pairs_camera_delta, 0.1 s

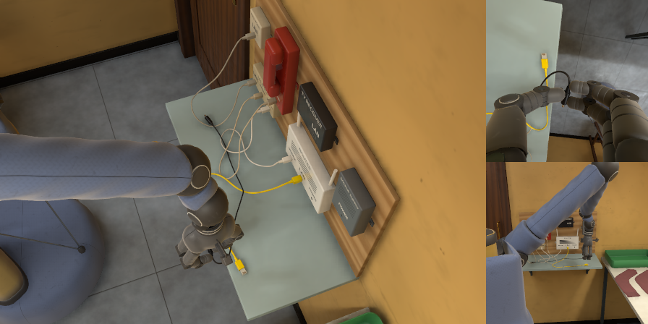R -74 202 1224, -3 46 88, -90 38 -23, 5, tips 0 -15 158, 15 13 160, -15 11 160. Base. Camera 1238, 0 -53 -85

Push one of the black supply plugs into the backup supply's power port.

position x=+36 y=+22 z=-33 rotation rx=-0.4 ry=+4.5 rz=+7.2 grip=-5 thumb thumb_x=+0 thumb_y=+2 thumb_z=-1 index index_x=+0 index_y=-1 index_z=-1 middle middle_x=+0 middle_y=-3 middle_z=-2 | base forward=+0 left=+0 turn_left=+0.0
